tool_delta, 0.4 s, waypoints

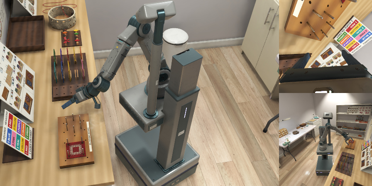R -312 1313 1192, -74 67 -1, -42 -48 -77, 110. Base. Camera 1458, 3 71 70, 100 -4 0

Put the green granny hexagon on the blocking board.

R401430526518513566501 B500500500
